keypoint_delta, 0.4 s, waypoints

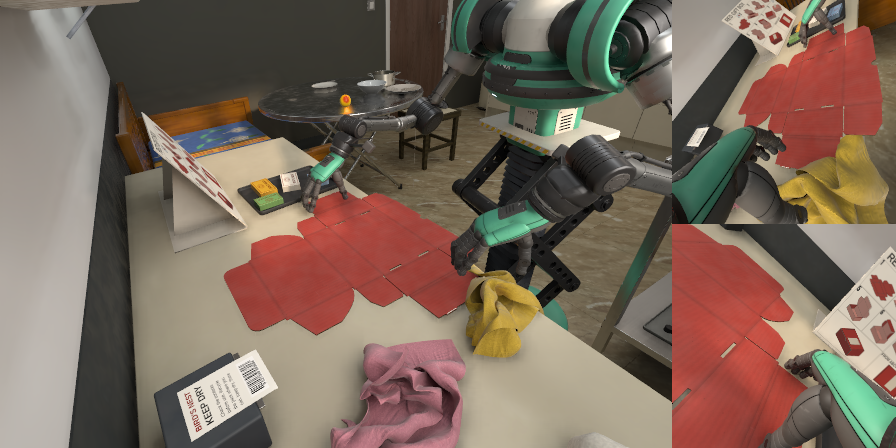R -64 483 875, -3 100 -1, -85 -3 -53, 96, tips 15 -13 123, 21 106 124, 4 106 125, -13 107 122, -28 104 102. L 237 403 465, 3 100 -1, 94 -3 -33, 79, tips 15 -1 125, 21 -93 126, 4 -97 125, -12 -94 122, -28 -95 107. Base. Camera 1298, -4 54 84, 100 8 0

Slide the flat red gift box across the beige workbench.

R500502500501500500501499500t500501500i500500500m500500500r500500500 L542507492471504476511496531t500501500m500504500r500500500 B500500500
